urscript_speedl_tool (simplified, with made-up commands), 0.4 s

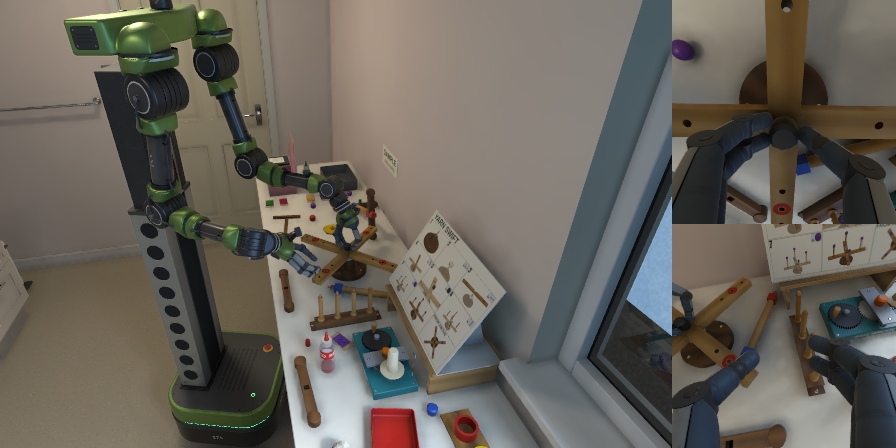R -85 785 1069, 76 64 8, 11 0 -99, 49, tips 0 -34 146, 12 32 146, -12 32 146. L 29 881 1318, 0 100 0, 80 0 -60, 25, tips 0 22 145, 12 -20 146, -12 -20 146. Base. Camera 996, -1 51 86, 100 2 0

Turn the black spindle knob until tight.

right: speedl(in_tool([0.000, 0.000, 0.000, 0.00, 0.00, 0.00]), a=5)
right: rq_move(156)
right: set_thumb([0.000, 0.000, 0.000])
right: set_index([0.000, 0.000, 0.000])
right: set_middle([0.000, 0.000, 0.000])
left: speedl(in_tool([0.000, 0.000, -0.001, 0.01, 0.00, 1.14]), a=5)
left: rq_move(207)
left: set_thumb([0.000, 0.000, -0.001])
left: set_index([0.000, 0.008, 0.000])
left: set_middle([0.000, 0.001, -0.001])
set_base([0.000, 0.000, 0.000])
